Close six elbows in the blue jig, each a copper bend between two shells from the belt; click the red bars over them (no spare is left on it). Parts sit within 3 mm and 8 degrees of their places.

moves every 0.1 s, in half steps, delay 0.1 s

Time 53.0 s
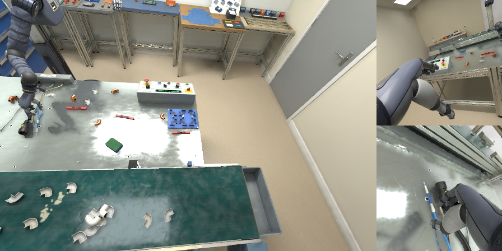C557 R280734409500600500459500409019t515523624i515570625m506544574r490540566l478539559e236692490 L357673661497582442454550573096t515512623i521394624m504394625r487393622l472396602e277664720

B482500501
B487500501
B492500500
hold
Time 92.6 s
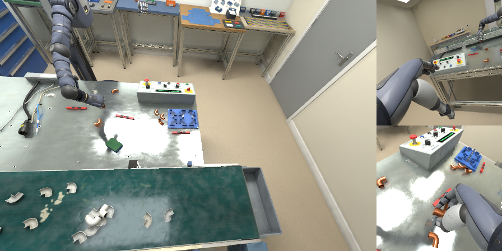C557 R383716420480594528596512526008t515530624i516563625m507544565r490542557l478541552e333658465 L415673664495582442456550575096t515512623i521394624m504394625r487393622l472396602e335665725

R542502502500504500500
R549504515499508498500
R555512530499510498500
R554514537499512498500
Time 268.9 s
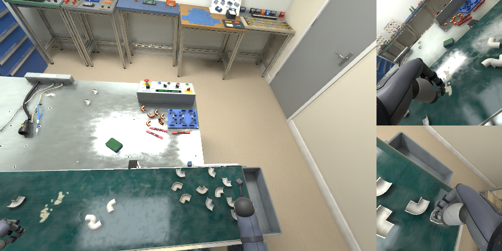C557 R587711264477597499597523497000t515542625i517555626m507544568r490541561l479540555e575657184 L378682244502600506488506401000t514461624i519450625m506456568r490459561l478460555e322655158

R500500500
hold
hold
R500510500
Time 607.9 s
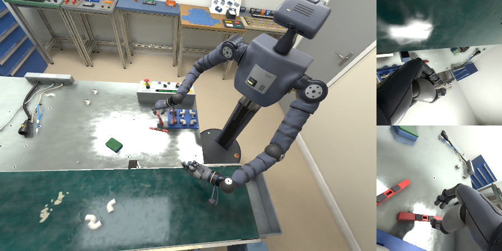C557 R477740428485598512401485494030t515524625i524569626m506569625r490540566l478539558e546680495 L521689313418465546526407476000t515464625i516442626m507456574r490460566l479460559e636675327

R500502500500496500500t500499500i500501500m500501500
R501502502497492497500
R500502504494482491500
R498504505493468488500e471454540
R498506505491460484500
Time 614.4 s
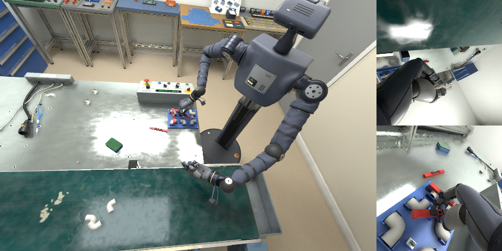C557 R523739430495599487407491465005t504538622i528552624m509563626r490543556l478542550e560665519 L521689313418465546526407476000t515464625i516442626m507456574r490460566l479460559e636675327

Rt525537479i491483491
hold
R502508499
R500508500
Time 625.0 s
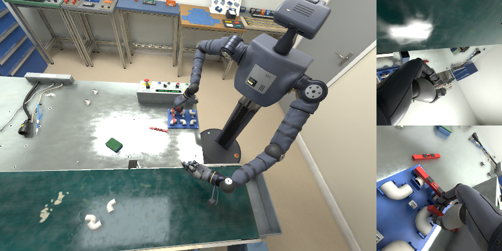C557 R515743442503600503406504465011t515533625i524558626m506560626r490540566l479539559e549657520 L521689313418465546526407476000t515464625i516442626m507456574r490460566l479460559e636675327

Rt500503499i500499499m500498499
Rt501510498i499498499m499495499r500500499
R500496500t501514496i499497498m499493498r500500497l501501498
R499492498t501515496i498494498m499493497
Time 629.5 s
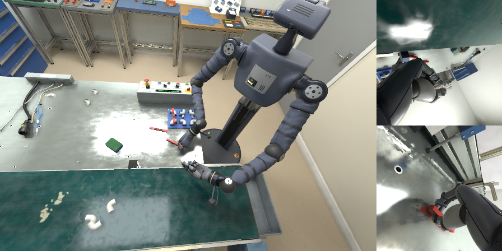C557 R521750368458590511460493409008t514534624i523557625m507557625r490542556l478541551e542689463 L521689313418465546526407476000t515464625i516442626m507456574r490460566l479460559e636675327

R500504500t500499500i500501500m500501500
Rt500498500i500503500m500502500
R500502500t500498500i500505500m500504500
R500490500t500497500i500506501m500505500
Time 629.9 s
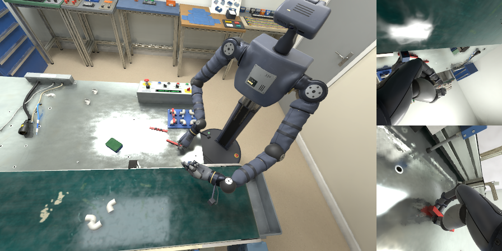C557 R521751368458590511460492409011t514531625i523556625m507558625r490542556l478541551e542689463 L521689313418465546526407476000t515464625i516442626m507456574r490460566l479460559e636675327

R500474500t501495500i501510501m500506500r500500503l500500503
R498462501t501497499r500499504l500499503
R499458503i500503500r500500505l501498506
R501472502r500499505l500499503
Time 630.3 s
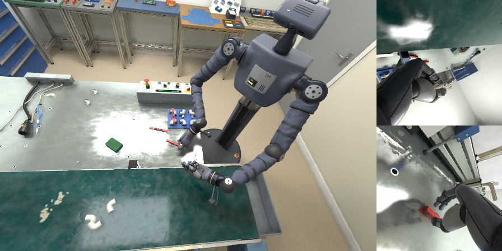C557 R521746368458590511460492409023t515527625i524566626m507565625r490542559l478541553e541688464 L521689313418465546526407476000t515464625i516442626m507456574r490460566l479460559e636675327

Rr500500503l500500503e493496499
Rr500500502l500500502
Rr500500502
Rt500502501i500498500m500499500r500499503l501499502
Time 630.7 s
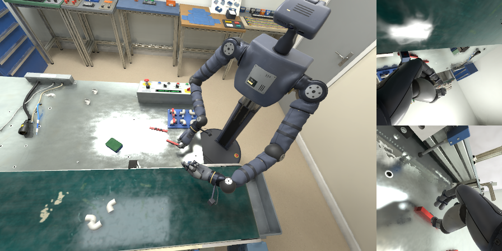C557 R521743368458590511460492409024t515527624i523566626m507566625r490542563l478540558e539687464 L521689313418465546526407476000t515464625i516442626m507456574r490460566l479460559e636675327

R498496505498500494500t500503500m499498500r500499501
R491488510497500486500t500502500m500499500r500499501
R479482522494498474500
R470482532489498463500
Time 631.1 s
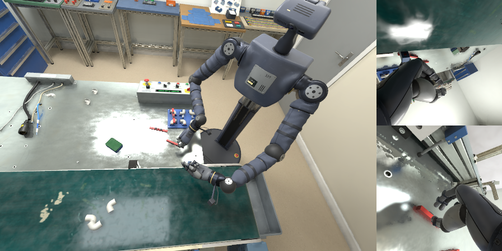C557 R520742369463592510459493409020t515530624i523564626m506564625r490540566l479539559e538686466 L521689313418465546526407476000t515464625i516442626m507456574r490460566l479460559e636675327

R467496537489498457500
R470512534490498459500
R477514524492498471500
R484510515494498481500
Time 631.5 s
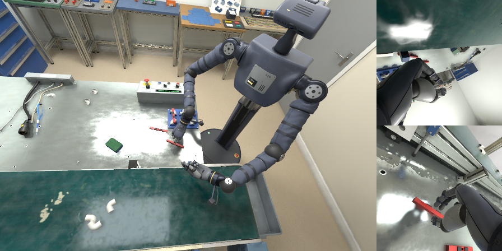C557 R515741376491600502460499408020t515530624i523564626m507564625r490540566l479539560e529678476 L521689313418465546526407476000t515464625i516442626m507456574r490460566l479460559e636675327

R493506505
R498502501
hold
hold
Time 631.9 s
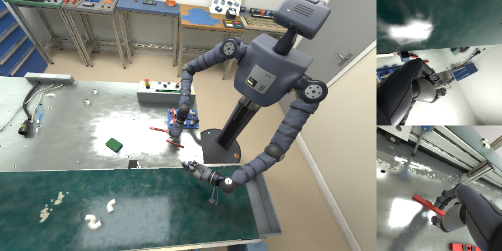C557 R513743377500600500461500408020t515530624i523564626m507564625r490540566l479539560e527675478 L521689313418465546526407476000t515464625i516442626m507456574r490460566l479460559e636675327

R500510500
R500520500
R501522502
R500520500
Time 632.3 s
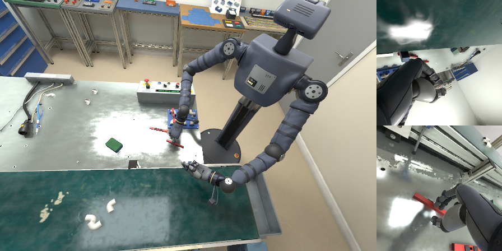C557 R513746377500600500461500408020t515530624i523564626m507564625r490540566l479539560e527676478 L521689313418465546526407476000t515464625i516442626m507456574r490460566l479460559e636675327

R500516500
R500510500
R501508502i501501500
hold
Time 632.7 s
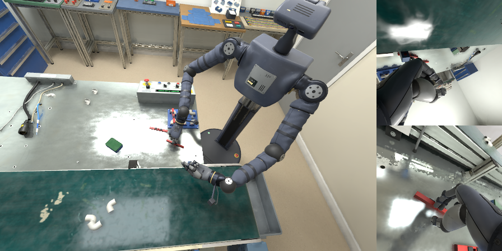C557 R513748377499600499461499408019t515530624i523563625m507564625r490540566l479539560e528677477 L521689313418465546526407476000t515464625i516442626m507456574r490460566l479460559e636675327

R501508504
R503508507m499500500
R504508509i501502501
R506508510
R507508512i500503501
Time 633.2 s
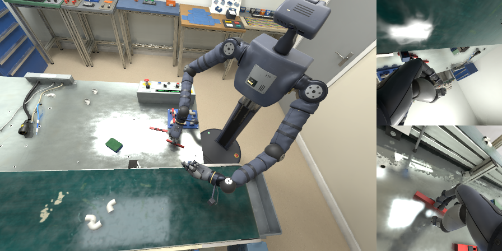C557 R513748378499600499461499408019t515530624i524563625m506564625r490540566l479539560e528677478 L521689313418465546526407476000t515464625i516442626m507456574r490460566l479460559e636675327

R507508512
R504506511i501505501m501501501
R504506511i501504501
R504504511m501502501
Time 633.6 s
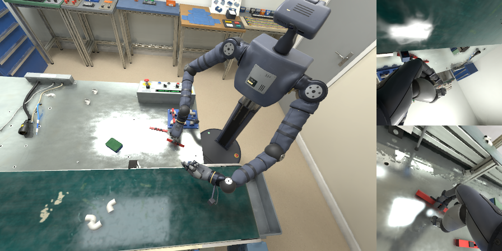C557 R514748380499600499461499408019t515530624i524564625m506563625r490540566l479539560e529676480 L521689313418465546526407476000t515464625i516442626m507456574r490460566l479460559e636675327

R504502509
R503496507i499500500
R504490505i499498500m500501501
R501480502i500498499m499500500
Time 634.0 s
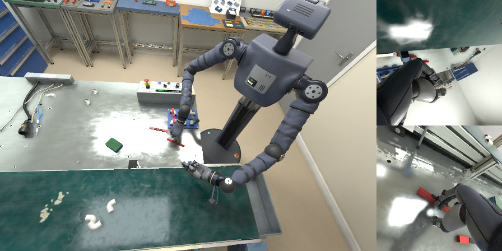C557 R515749382500600500461500408021t515530624i524567626m507565625r490540566l479539560e529676481 L521689313418465546526407476000t515464625i516442626m507456574r490460566l479460559e636675327

R500472500e485484506
R500460500
R500458500m500499500
R500472500
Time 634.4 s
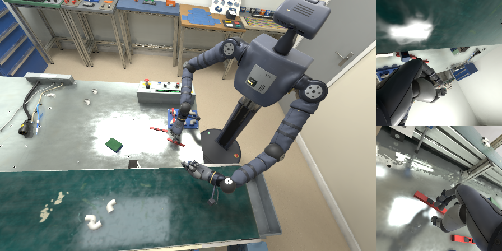C557 R515742383499600500461500408020t515530624i524565625m506565625r490540566l479539560e527673483 L521689313418465546526407476000t515464625i516442626m507456574r490460566l479460559e636675327

hold
hold
R500500500
R500498500t500495500i500504500m500505499
R498490494t500494500i500506500m500506499
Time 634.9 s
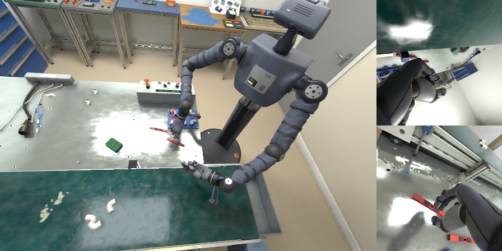C557 R515739383500600500461500408020t515529624i524565625m506564625r490540566l479539560e526672483 L521689313418465546526407476000t515464625i516442626m507456574r490460566l479460559e636675327

R494486485m500505500
R490498474
R487516467501498497500
R489522472
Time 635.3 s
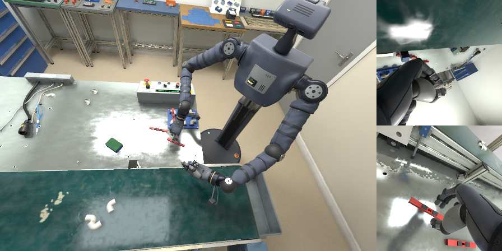C557 R513738379500600500461500408031t515524624i524570625m506570625r490540566l479539560e525672481 L521689313418465546526407476000t515464625i516442626m507456574r490460566l479460559e636675327

R494522485
R499514496
hold
hold
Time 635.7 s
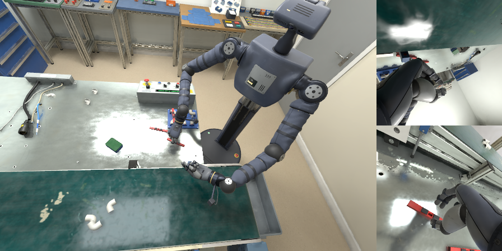C557 R512742375501600501461501408032t515524624i524571625m506570625r490540566l479539560e525674476 L521689313418465546526407476000t515464625i516442626m507456574r490460566l479460559e636675327

R502500499
hold
hold
R501504502498500501500
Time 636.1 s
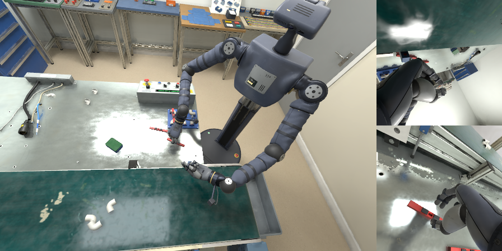C557 R512742375501600500461501408032t515524624i524571625m506570625r490540566l479539560e525675476 L521689313418465546526407476000t515464625i516442626m507456574r490460566l479460559e636675327

R501512502498498501500
R500528500
R501540497
R500536500
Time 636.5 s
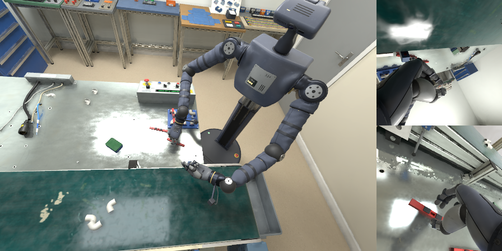C557 R512746375500600500462500407032t515524624i524571625m506570625r490540566l479539560e526675476 L521689313418465546526407476000t515464625i516442626m507456574r490460566l479460559e636675327

R500522500
R500514500
R500510500t500504500i500497500m500496500
Rt500505500i500496500m500495500
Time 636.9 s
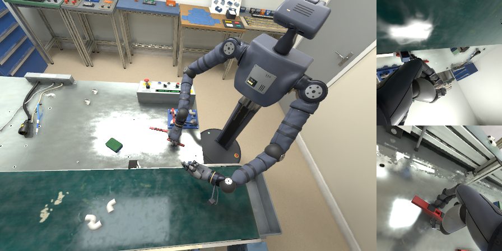C557 R512751375500600500462500407031t515524624i524570625m506570625r490540566l479539560e528677474 L521689313418465546526407476000t515464625i516442626m507456574r490460566l479460559e636675327

R500502500i500496500m500495500
R500502500t500504500i500496500m500495500
Rt500504500i500496500m500495500
Ri500496500m500495500
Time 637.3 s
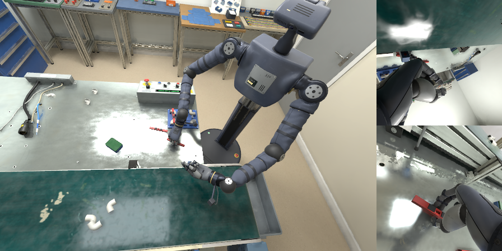C557 R512752375500600500462500407021t515528624i524565625m506563625r490540566l479539560e528678474 L521689313418465546526407476000t515464625i516442626m507456574r490460566l479460559e636675327

Rt500504500i500496500m500495500
Rt500504500i500496500m500495500
R501500502t500501500i500496500m500499500
R501482502501502502500i500496500m500501499
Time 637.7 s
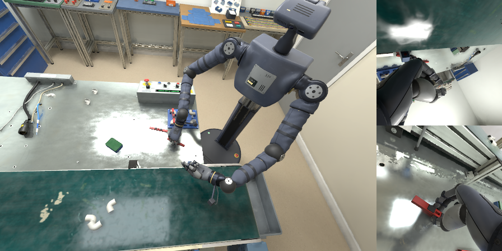C557 R512751375500600500462500407014t515530625i524560625m506559626r490540566l479539560e528678474 L521689313418465546526407476000t515464625i516442626m507456574r490460566l479460559e636675327

R501460508500508500500t500503499i499500500m500498499
R507436527500526500500t501511497i499498499m500494498r500500499l500500499
R512422551500544500500t502518495i498494498m500491497r500500497l500500497
R516424571500554500500t502522492i498490496m499489495l501500497
